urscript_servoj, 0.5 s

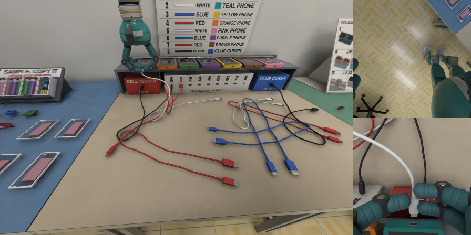R joints 84 56 -78 72 92 -82 -18, 557 -289 113, 0 -3 -100, 63 78 -3, 5, tips 0 -10 128, 12 10 130, -12 13 131. L joints -3 145 30 86 -36 101 -69, 346 331 490, 0 0 -100, 0 -100 0, 126, tips 0 75 145, 12 -74 147, -12 -74 147. Torso joints 486. Base. Head -46 39. Camera 168 -61 254, 54 -56 -63, -72 -70 0
servoj([1.4616, 0.9781, -1.3682, 1.2514, 1.6110, -1.4271, -0.3179]) # right
rq_move(245) # right
set_thumb([0.000, -0.010, 0.128]) # right
set_index([0.012, 0.010, 0.130]) # right
set_middle([-0.012, 0.013, 0.131]) # right
servoj([-0.0540, 2.5315, 0.5168, 1.4983, -0.6256, 1.7583, -1.2086]) # left
rq_move(0) # left
set_thumb([0.000, 0.075, 0.145]) # left
set_index([0.012, -0.074, 0.147]) # left
set_middle([-0.012, -0.074, 0.147]) # left
set_torso([0.486])
set_base([0.000, 0.000, 0.0000])
set_head([-0.8005, 0.6823])

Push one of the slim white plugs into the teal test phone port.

servoj([1.4626, 0.9769, -1.3677, 1.2432, 1.6117, -1.4281, -0.3198]) # right
rq_move(255) # right
set_thumb([0.000, 0.003, 0.118]) # right
set_index([0.012, -0.001, 0.123]) # right
set_middle([-0.012, -0.002, 0.122]) # right
set_base([0.000, 0.000, 0.0002])
set_head([-0.7982, 0.6823])
